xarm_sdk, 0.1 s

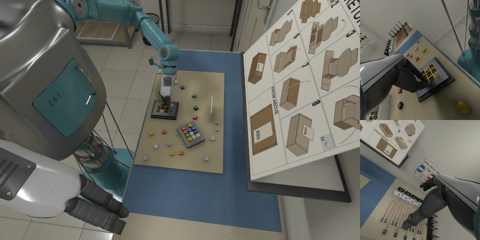R 472 -287 529, 0 0 -100, 100 0 0, 96, tips 15 -12 123, 21 106 124, 4 106 125. L 350 256 51, 0 0 -100, -26 97 0, 0, tips 15 -36 124, 16 -54 126, 6 -43 74. Base. Camera 628 -307 818, -20 52 -83, 95 32 -3
right.set_servo_cartesian([472.1, -287.2, 529.2, -179.9, 0.0, 90.0])
right.set_gripper_position(850)
right.move_thumb(15.0, -12.0, 123.1)
right.move_index(21.2, 105.6, 124.3)
right.move_middle(4.0, 106.3, 125.3)
left.set_servo_cartesian([350.2, 255.6, 50.6, -179.9, -0.2, -165.1])
left.set_gripper_position(0)
left.move_thumb(14.9, -35.9, 124.4)
left.move_index(16.2, -54.4, 125.8)
left.move_middle(6.5, -43.3, 74.2)
base.move(0.0, 0.0, 0.0)

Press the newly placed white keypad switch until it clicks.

left.set_servo_cartesian([350.2, 255.6, 46.6, -179.9, -0.2, -165.1])
left.move_thumb(14.8, -39.9, 124.3)
left.move_index(16.2, -50.4, 125.8)
left.move_middle(6.5, -43.3, 74.3)
